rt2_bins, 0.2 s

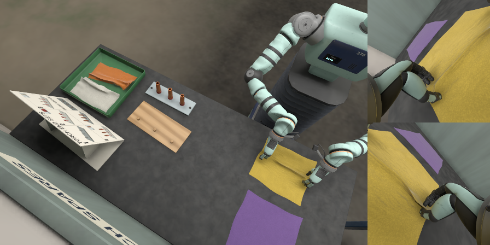R 568 -102 12, 2 0 -100, 100 -9 2, 10, tips 14 26 102, 17 43 101, 4 54 103. L 588 112 13, 2 0 -100, -100 9 -2, 30, tips 13 -11 105, 18 -53 105, 4 -54 106. Base. Camera 1041 -316 1028, -38 -19 -91, -49 87 2

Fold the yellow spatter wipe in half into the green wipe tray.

0 129 128 128 128 128 128 255 128 132 126 127 123 127 128 122 128 128 128 128 128 128 128 162 128 128 128 128 128 128 128 130 128 128 128 128
